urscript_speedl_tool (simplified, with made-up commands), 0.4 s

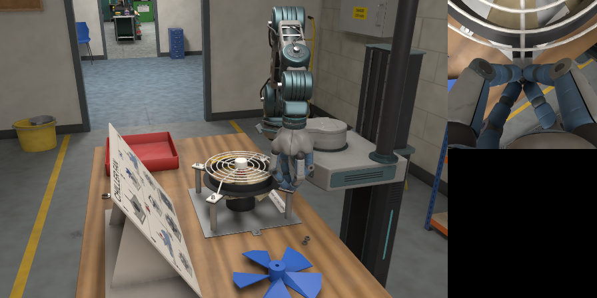R 173 481 930, 0 100 0, 97 0 25, 11, tips 0 -15 157, 15 0 157, 0 15 157, -14 0 157. Base. Camera 597, 0 38 92, 100 1 0

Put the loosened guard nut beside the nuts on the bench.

speedl(in_tool([0.001, -0.001, -0.016, 0.00, 0.00, 0.00]), a=5)
rq_move(255)
set_thumb([0.000, 0.000, 0.000])
set_index([0.000, 0.000, 0.000])
set_middle([0.000, -0.003, 0.001])
set_ring([0.004, 0.000, 0.001])
set_base([0.000, 0.000, 0.000])
